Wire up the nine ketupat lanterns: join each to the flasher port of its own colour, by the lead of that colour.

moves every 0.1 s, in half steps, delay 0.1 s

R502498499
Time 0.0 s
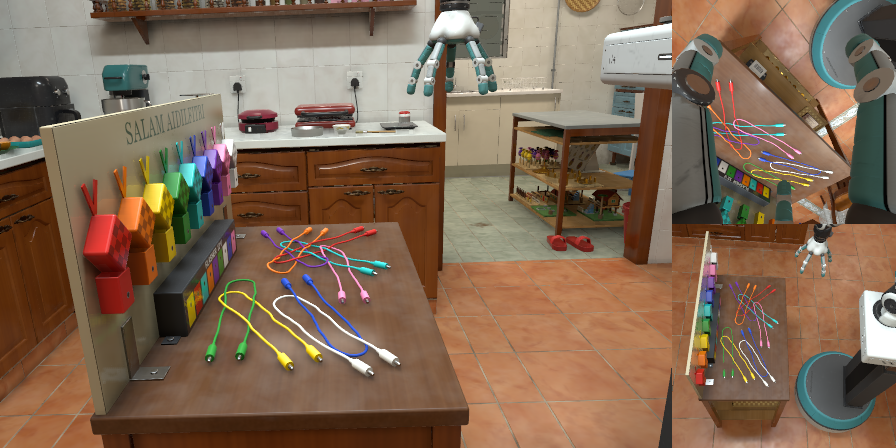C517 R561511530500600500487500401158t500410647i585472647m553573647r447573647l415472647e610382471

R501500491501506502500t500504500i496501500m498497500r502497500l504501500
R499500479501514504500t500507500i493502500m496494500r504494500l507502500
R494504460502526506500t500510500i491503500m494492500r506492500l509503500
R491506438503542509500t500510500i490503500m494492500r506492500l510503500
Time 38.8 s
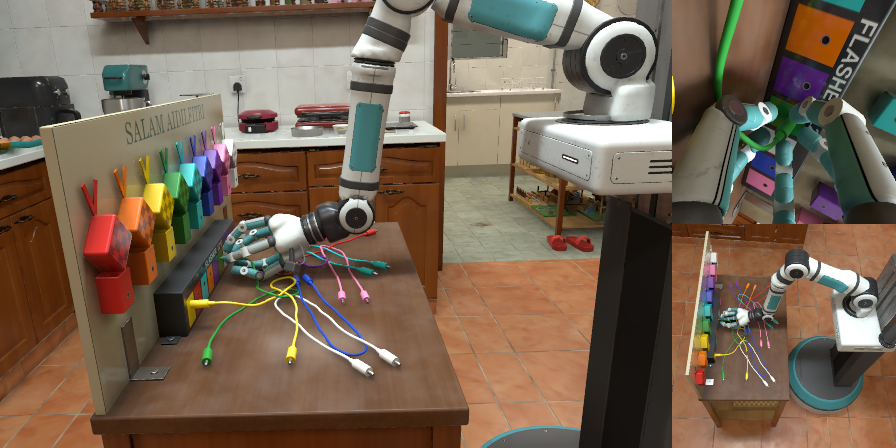C517 R448586487406533501474424559028t500477647i521493647m513518647r487517647l479493646e532467484

Ri495502500m497496500r504495500l505502500
R501496502t500505500i494502500m497495500r504495500l505502500
Rt500505500i494502500m497495500r504495500l505502500
R500496500t500505500i494502500m497495500r504495500l505502500
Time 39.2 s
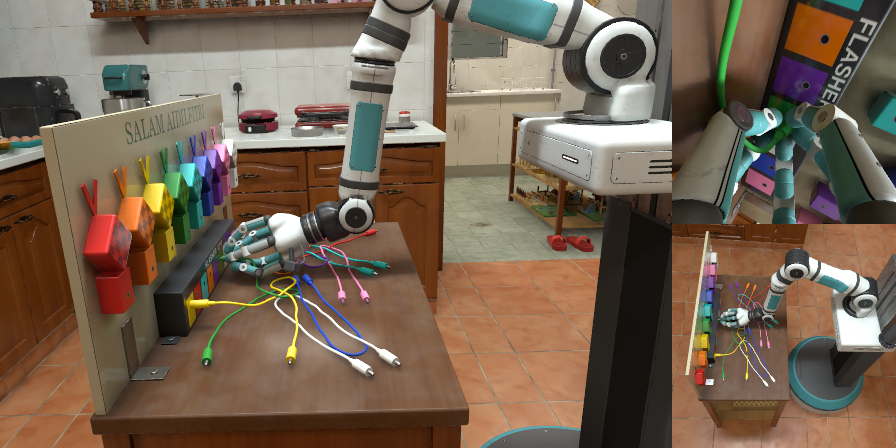C517 R448586487406533501474424559015t500484647i515495647m509513647r491512647l484495647e532467484

R498496501t500506500i494502499m496495499r504494499l505502500
Rt500502499i497501498m498498498r502497498l502501499
Rt500515490i478507485m487482485r514481484l521507486
Rt500527479i464512467m478470468r523469466l536511468
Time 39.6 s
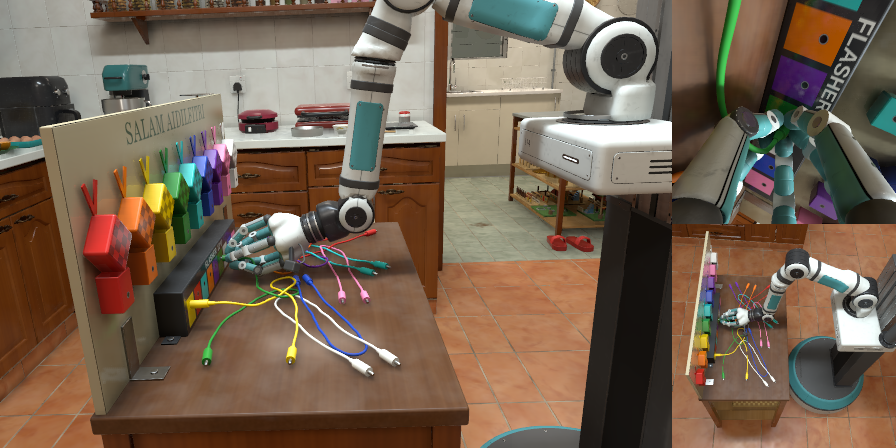C517 R448586487406533501474424559010t500486648i512496648m508510647r493510648l486496648e532466484

Rt500533472i457514454m474465456r527463453l542513456
Rt500533472m474465456
Rt500532473m475465457
R499502502i458514456
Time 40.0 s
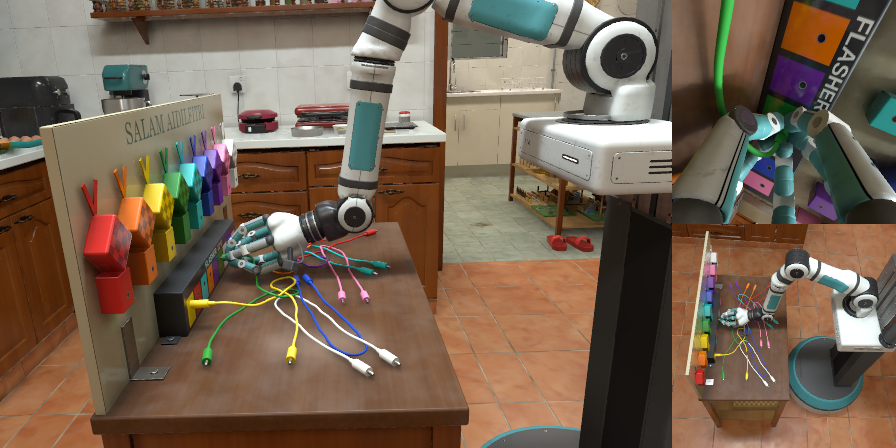C517 R447586487406533501474424559005t500488646i510497646m506508645r494508647l489497646e532466484

R492502502
R486502502
R482502501
R480502502
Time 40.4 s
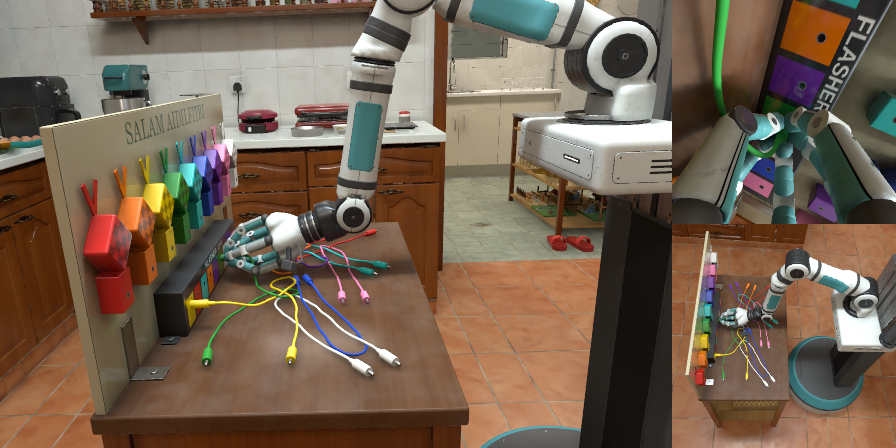C517 R446586487405533501474424559005t500488646i510497646m506508645r494508647l489497646e532467484

R477500501
R475500501
hold
hold
